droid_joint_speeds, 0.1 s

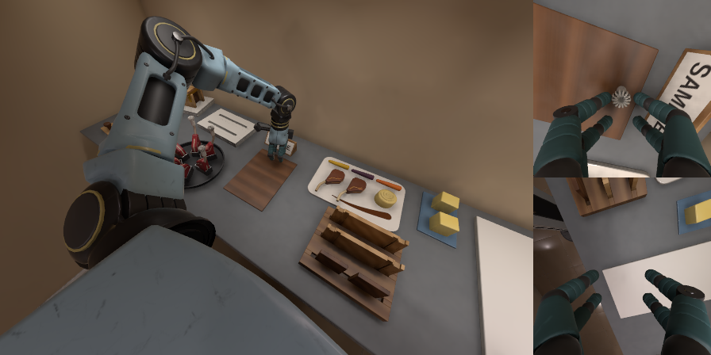R joints 119 75 -100 120 106 -102 55, 385 -295 218, 0 1 -100, 99 -14 0, 59, tips 19 -38 131, 19 38 131, -19 37 131, -19 -37 131. L joints -59 136 28 85 -59 57 45, 518 350 34, 0 0 -100, 90 43 0, 28, tips 19 22 131, 19 -21 131, -19 -21 131, -19 23 131. Torso joints 715. Base. Head 41 52. Camera 111 50 528, 46 41 -79, 66 -75 0

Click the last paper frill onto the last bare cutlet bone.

[0.00, 0.00, 0.00, 0.00, 0.00, 0.00, 0.00, 0.47, 0.000, 0.000, 0.000, 0.000, 0.000, 0.000, 0.000, 0.000, 0.000, 0.000, 0.000, 0.000, -0.03, 0.00, 0.02, -0.02, -0.01, 0.00, -0.01, 0.83, 0.000, -0.012, 0.000, 0.000, 0.015, 0.000, 0.000, 0.015, 0.000, 0.000, -0.012, 0.000, -0.001, 0.000, 0.000, 0.00, 0.00, 0.00]
